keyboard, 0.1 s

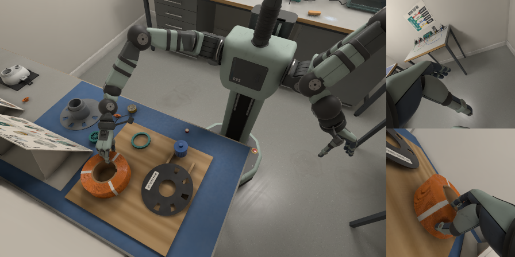R -312 756 383, -2 94 -33, -6 -33 -94, 27, tips 14 10 104, 12 62 105, 5 38 52, -8 36 47. L 478 590 322, 3 96 -29, -100 0 -8, 81, tips 13 10 103, 18 -89 104, 3 -89 105, -11 -90 102. Base. Camera 1631, 2 82 57, 100 -2 0

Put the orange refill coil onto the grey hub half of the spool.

R> f1 x15
